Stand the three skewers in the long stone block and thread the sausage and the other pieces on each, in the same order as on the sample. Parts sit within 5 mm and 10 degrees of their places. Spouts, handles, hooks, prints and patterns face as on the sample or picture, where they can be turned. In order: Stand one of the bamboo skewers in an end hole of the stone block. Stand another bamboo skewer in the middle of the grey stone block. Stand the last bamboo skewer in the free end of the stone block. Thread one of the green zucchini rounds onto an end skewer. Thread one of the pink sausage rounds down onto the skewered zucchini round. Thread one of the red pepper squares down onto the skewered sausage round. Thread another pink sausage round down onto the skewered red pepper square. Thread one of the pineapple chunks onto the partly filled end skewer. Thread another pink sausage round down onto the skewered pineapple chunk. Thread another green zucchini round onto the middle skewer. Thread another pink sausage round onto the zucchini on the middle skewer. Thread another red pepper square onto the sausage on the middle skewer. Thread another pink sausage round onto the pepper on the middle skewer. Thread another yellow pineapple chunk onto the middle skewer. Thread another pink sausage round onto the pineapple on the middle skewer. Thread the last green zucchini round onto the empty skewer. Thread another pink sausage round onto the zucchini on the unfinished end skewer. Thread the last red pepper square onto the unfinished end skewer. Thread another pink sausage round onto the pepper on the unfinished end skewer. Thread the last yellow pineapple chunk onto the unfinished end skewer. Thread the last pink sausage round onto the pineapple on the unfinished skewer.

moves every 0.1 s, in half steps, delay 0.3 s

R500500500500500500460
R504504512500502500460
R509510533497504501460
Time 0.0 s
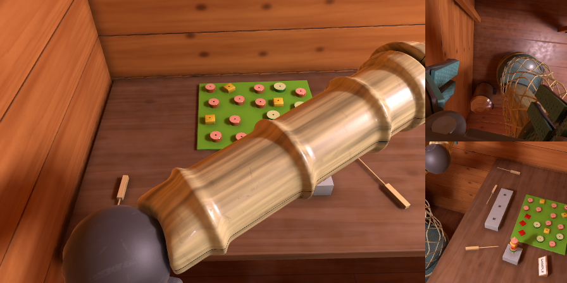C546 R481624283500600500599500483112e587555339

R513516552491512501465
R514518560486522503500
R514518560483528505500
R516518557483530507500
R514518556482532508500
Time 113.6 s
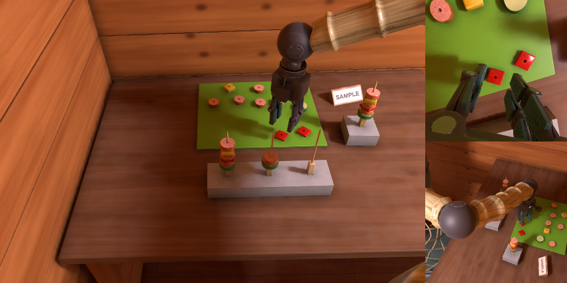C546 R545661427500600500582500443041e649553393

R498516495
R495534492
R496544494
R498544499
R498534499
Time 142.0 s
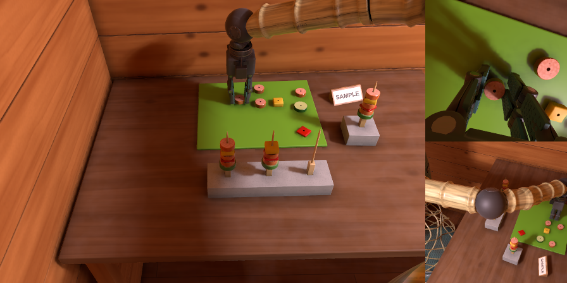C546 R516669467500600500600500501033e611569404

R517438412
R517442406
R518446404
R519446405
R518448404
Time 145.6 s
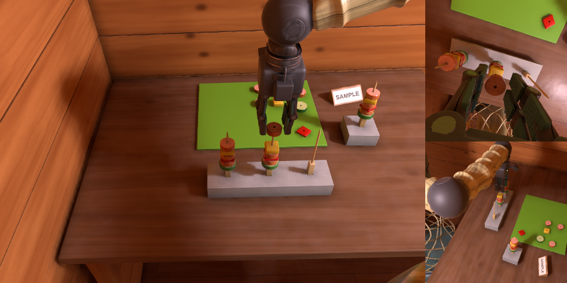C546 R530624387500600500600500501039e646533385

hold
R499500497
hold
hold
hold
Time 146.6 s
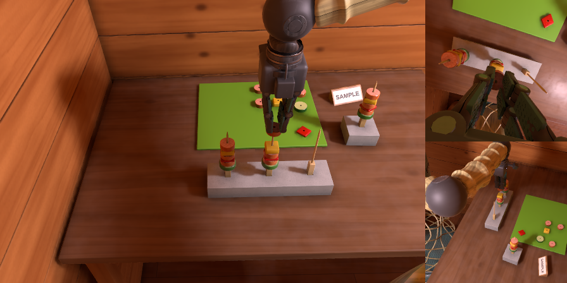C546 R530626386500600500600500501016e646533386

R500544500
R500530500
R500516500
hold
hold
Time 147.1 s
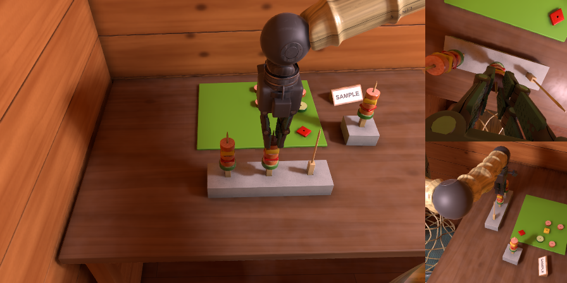C546 R530637387500600500600500501016e643538389

hold
R501502503
R501496509500500500533
R500490530
R499490549
R507496564
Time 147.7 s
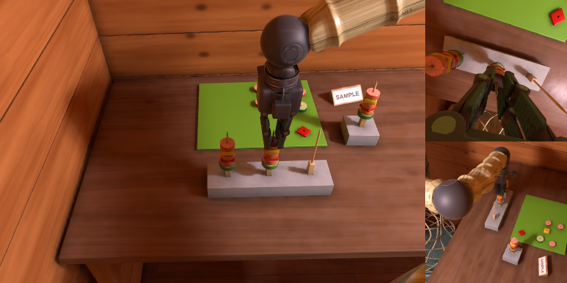C546 R530637387500600500600500501020e644538389

R516504574
R528516580e522528504
R538526584e528534504
R543532586
R543532586
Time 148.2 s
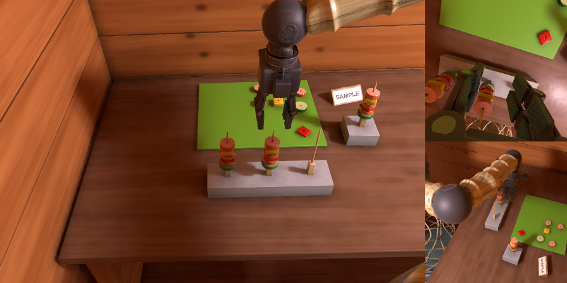C546 R534637405500600500600500501049e647542389

R544532584
R544530584
R546532585
R545532582
R543534581
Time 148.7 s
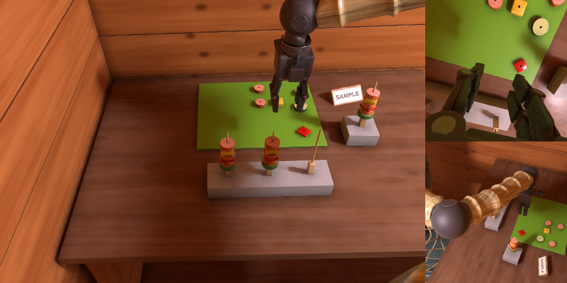C546 R546646429500600499600500501049e654550390

R543534581
R539532574
R533530561
R521526542
R510522520
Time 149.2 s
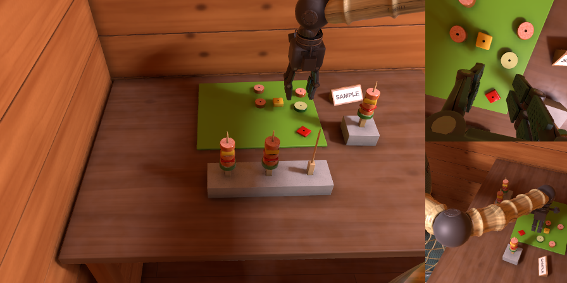C546 R559656452500600499600500501049e655558391

R502510507
R500502500
hold
hold
R498518499
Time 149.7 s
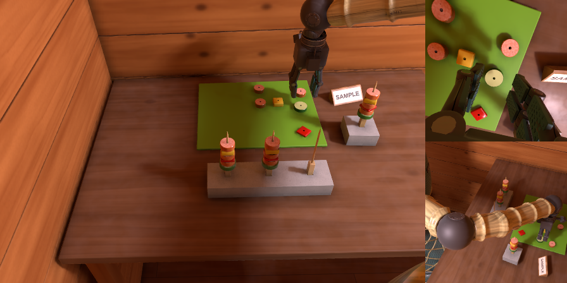C546 R562660458500600500600500501049e654561392

R496536499
R496546499
R498544499
R499534497
R499522497
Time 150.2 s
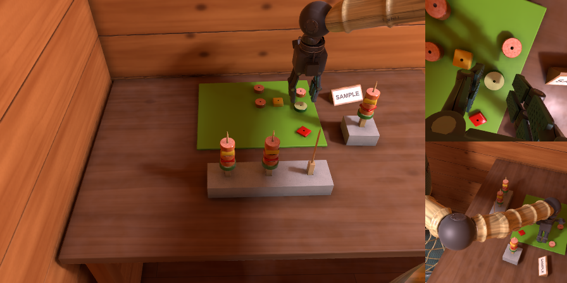C546 R562667458500600500600500501049e653563393

hold
hold
R500498500500500500490
hold
hold
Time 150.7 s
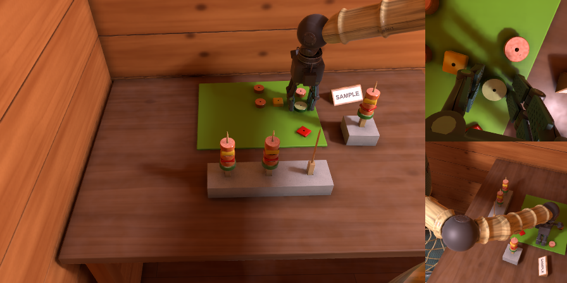C546 R562673458500600500600500501049e652566394

hold
R499496497
R499478497
R498458495
R496440475
R495432454
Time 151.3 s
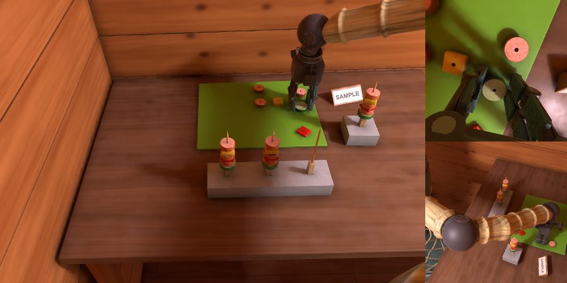C546 R562672457500600500600500501039e653565394

R493432436
R491436424
R491440418
R491444418
R492444416e527478478
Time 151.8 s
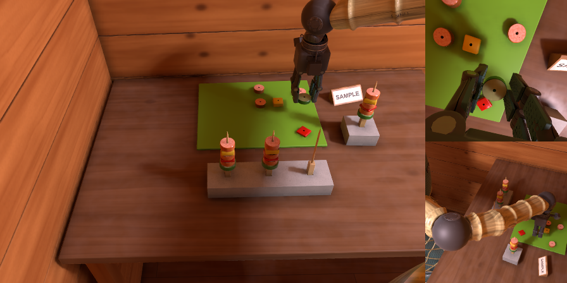C546 R561655446500600501600500501039e660556388

R491444414e525480479
R491446414
R489448413
R490448411
R491450414
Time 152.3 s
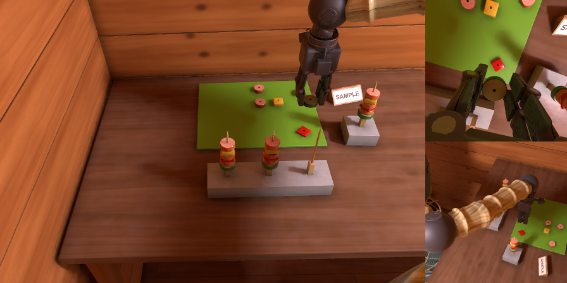C546 R559640424500600501600500501039e668549382

R492458421
R493468430
R494482447
R494494464
R497500480
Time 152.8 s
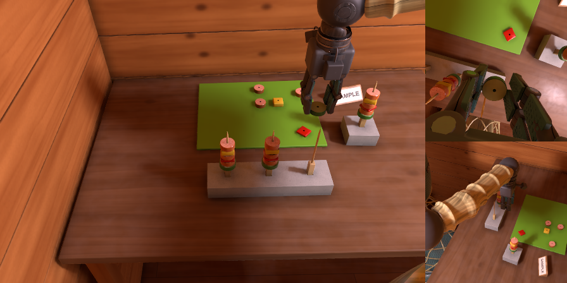C546 R556627401500600501600500501039e672542377

R498500493
hold
hold
R498500487
R497502473
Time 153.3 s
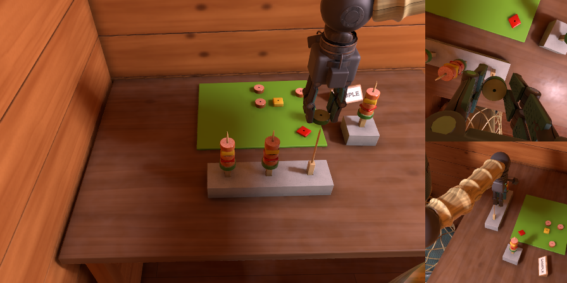C546 R556625394500600500600500501039e672541376

R497502473
R499504480
R499508491
R499514497
R498520499
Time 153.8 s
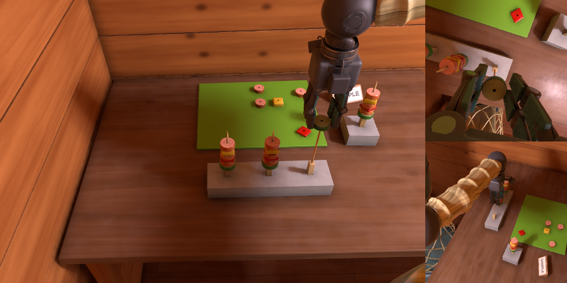C546 R555626389500600500600500501039e672540376

R498524499500500500506
R500518500
hold
hold
R499494497
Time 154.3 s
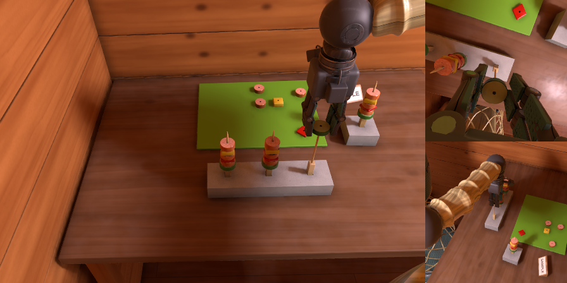C546 R555631389500600500600500501045e671542377

R499474491e504496495
R499456485e508490490
R500468487
R499492496
hold
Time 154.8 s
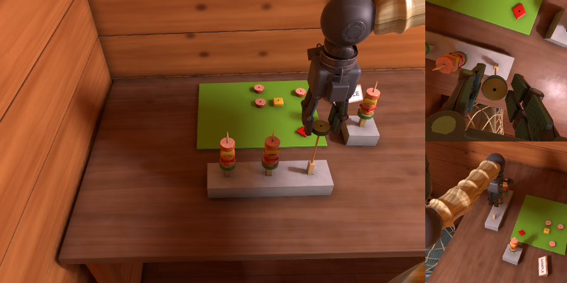C546 R555626387500600500600500501045e672541376

hold
R499500497500500500471
hold
hold
hold
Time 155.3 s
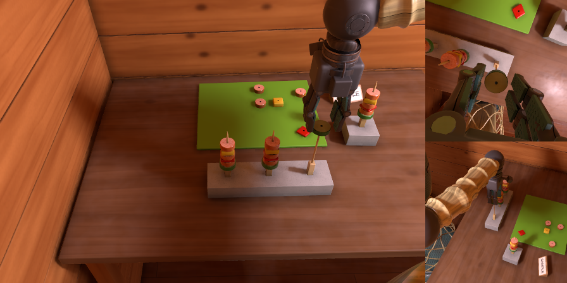C546 R555625387500600500600500501045e672541376

hold
hold
hold
hold
hold
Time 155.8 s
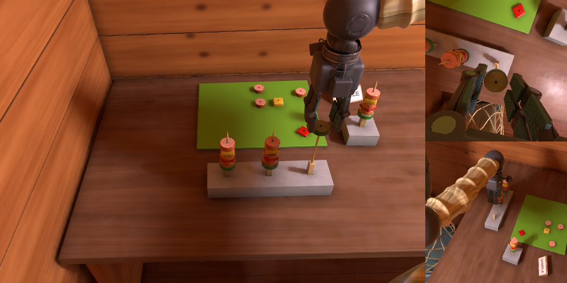C546 R555625387500600500600500501020e672541376

hold
R500526500
R500556500
R500580500
R500594500
R500594500
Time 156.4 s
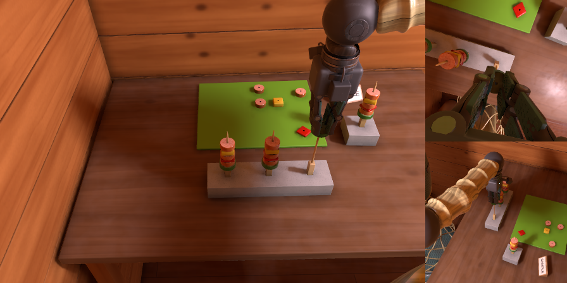C546 R555630387500600500600500501016e671542377

R500584500
R500562500
R501538498
R501520498
hold
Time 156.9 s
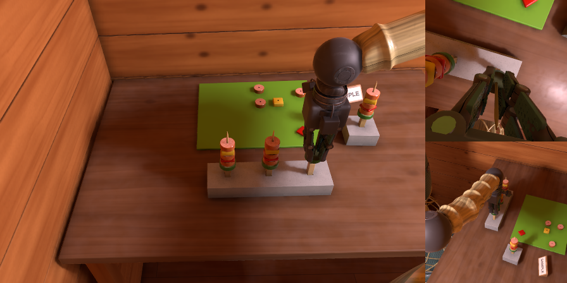C546 R555651387500600500600500501016e667549383

R500506500
hold
R499504502
R499498502e502506501
R499488508501500498527
R499478527
R498472546500500500500
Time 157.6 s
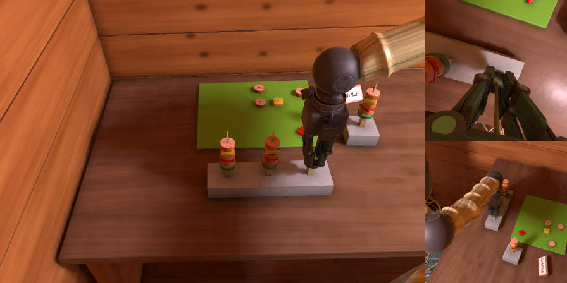C546 R555653387500600500600500501016e667551383

R493476566
R488484581
R479496592
R475504597
R473508599
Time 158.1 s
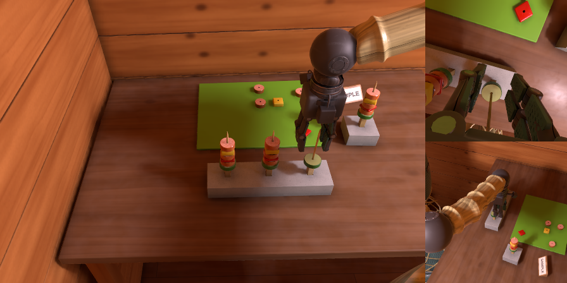C546 R554647399500600500600500501043e666549383

R471512598e452516527
R470512600e452520527
R471514598
R470512600
R471514598
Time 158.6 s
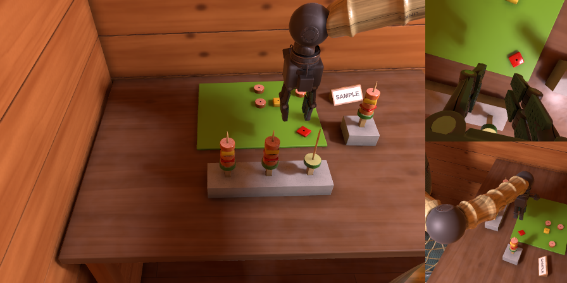C546 R548649426500600499600500501043e653552390

R471516598
R471514598
R470514600
R469516597
R473518588
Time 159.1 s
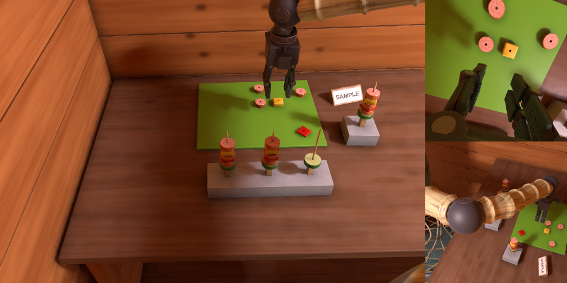C546 R540653454500600499600500501043e636558398

R477516575
R484518551
R492518529
R496512511
hold
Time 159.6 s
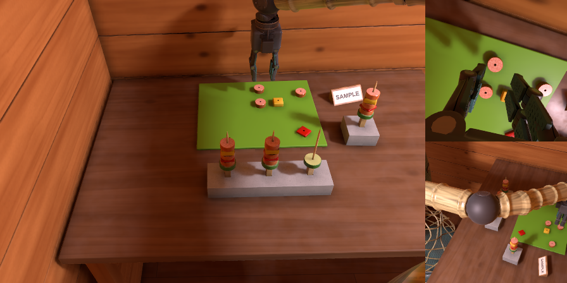C546 R533658478500600499600500501043e619566403

hold
R500498500
R500502500
R500518500
R500536500
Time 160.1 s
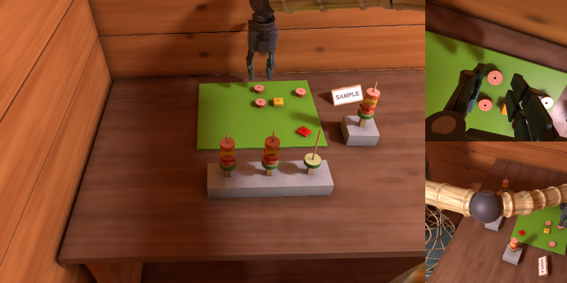C546 R532660481500600500600500501043e618568403

R500548500
R498546499
R499536497
R498522499
hold
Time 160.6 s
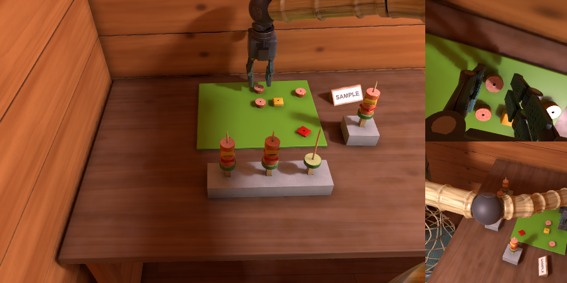C546 R532670481500600500600500501043e616573404

R500502500
R500498500500500500489
hold
hold
hold
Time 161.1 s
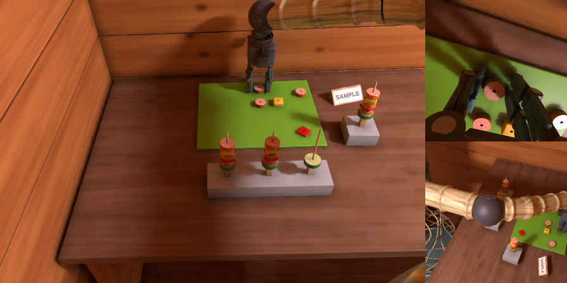C546 R532673481500600500600500501043e616574404

R501496498
R501480498
R500460494
R506444472
R512438449
R518442432
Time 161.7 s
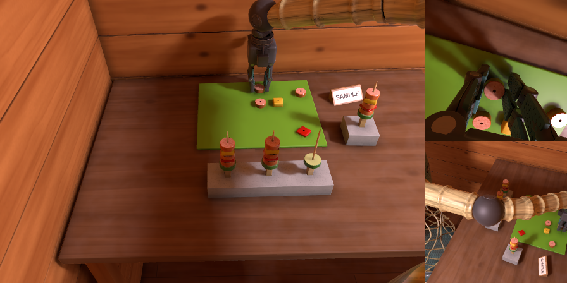C546 R533670481500600500600500501033e617572404

R522448421
R523454413
R524454411
R524456409
R524458409
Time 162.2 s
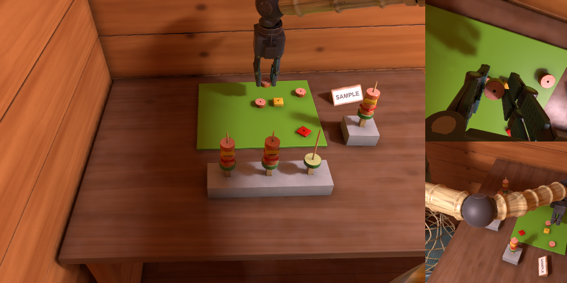C546 R537655464500600501600500501033e634559399

R524458409
R524458409
R522460408
R522460408
R522460408
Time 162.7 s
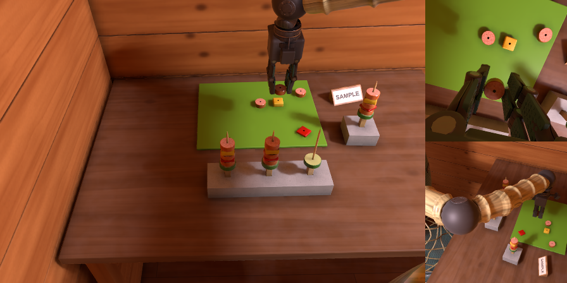C546 R543643439500600501600500501033e650549391

R524460409
R525462407
R524462409
R522468416
R518476426
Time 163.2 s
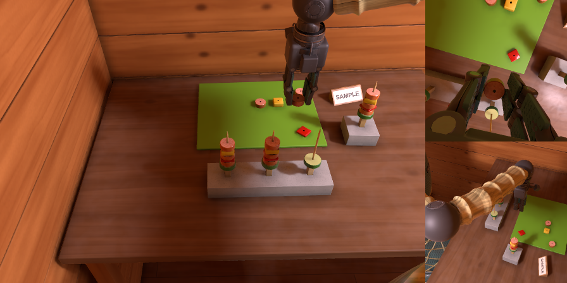C546 R550632414500600501600500501033e664543382

R514486443
R509494463
R502500482
R500500494
hold
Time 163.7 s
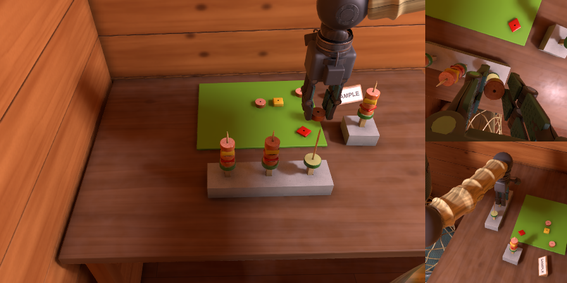C546 R555625395500600501600500501033e671541376

hold
R498500489
R497502478
R497502478
R499504485
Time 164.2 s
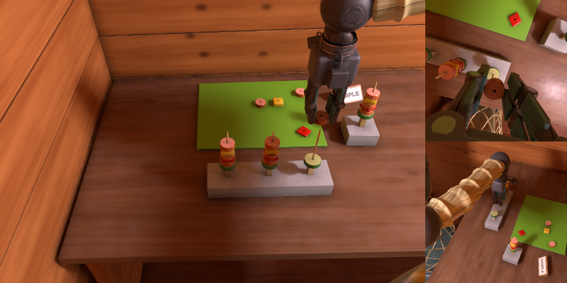C546 R555625393500600500600500501033e671541376

R499508491
R499512497
R500520500
R500526500500500500506
R500518500
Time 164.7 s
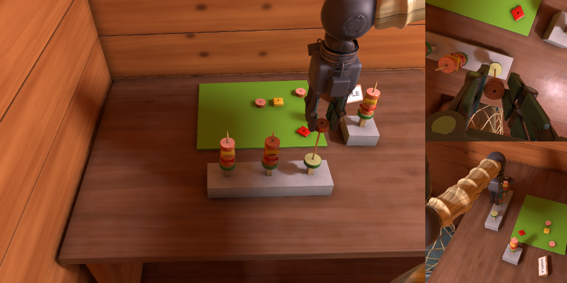C546 R555627389500600500600500501033e671541376

hold
hold
R499494497
R500474489
R499454485
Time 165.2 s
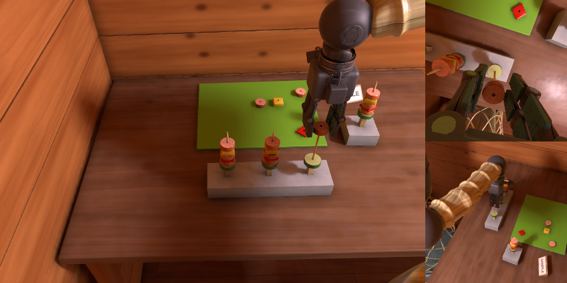C546 R555631389500600500600500501039e671542377

R498466489
hold
hold
R500502500500500500477
R501500498
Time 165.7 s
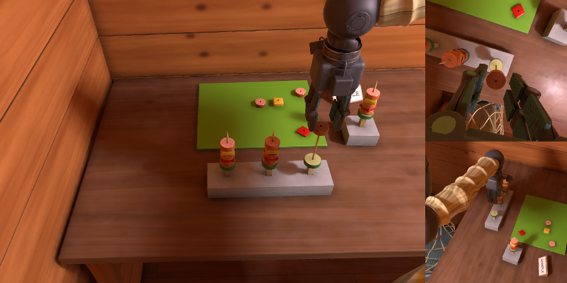C546 R555624387500600500600500501039e672539375

hold
hold
hold
hold
hold
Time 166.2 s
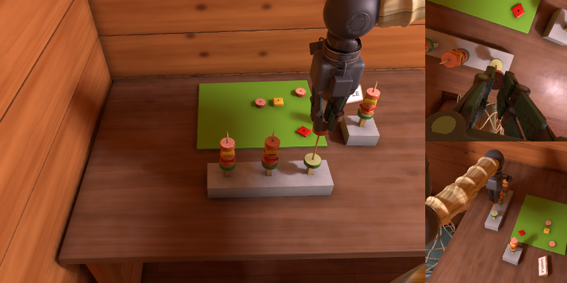C546 R555624387500600500600500501016e672540375

R498524499
R500552500
R500572500
R500586500e487536523
R500584500e487538523
R501574498
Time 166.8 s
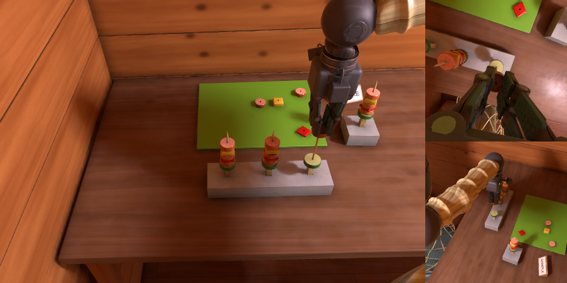C546 R555631387500600500600500501016e670542378

R501552498
R501534498
R501518498
hold
hold
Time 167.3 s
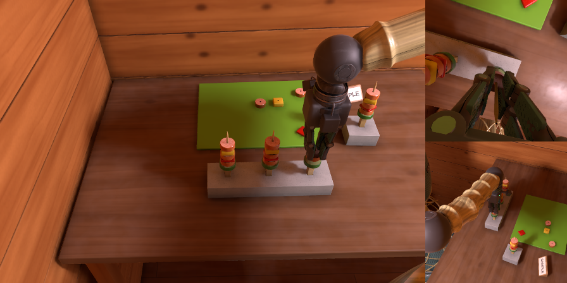C546 R555649387500600500600500501016e668549382

R499498502
R499492508500500500525
R500488530
R499488551500502500500
R500490564500508500500
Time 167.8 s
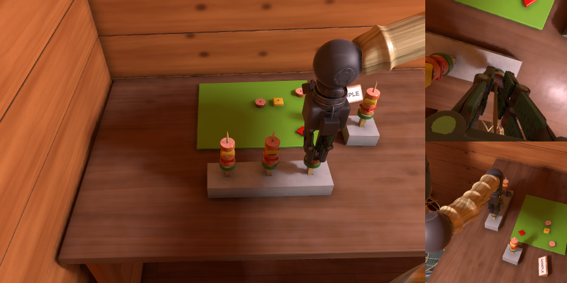C546 R555649388500600500600500501018e668549382

R503492569500516500500
R506494566500526500500
R510498561501532498500
R510500561503536499500
R510500561502536501500
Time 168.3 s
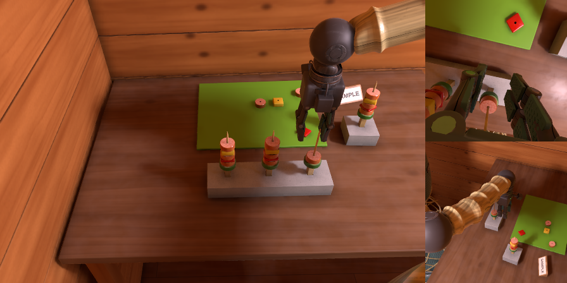C546 R556646405500600499599500489041e667549382

R511504559500536500500
R509510557500536500500e495512507
R508524550502536501500
R508536543502536501500
R507542534502532501500
